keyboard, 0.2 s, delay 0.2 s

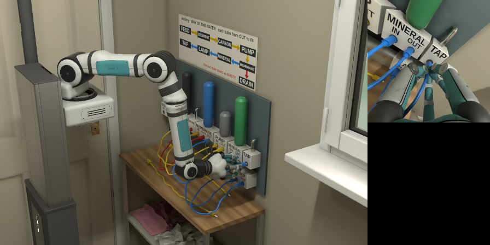R 215 950 1860, 83 19 52, 45 30 -84, 3, tips 0 -7 145, 7 -1 143, 3 8 145, -7 10 147, -10 -8 146. Base. Camera 1956, 0 38 93, 100 1 0

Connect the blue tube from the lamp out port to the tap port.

> d2 f1 w1 z34 middle 1 0 1
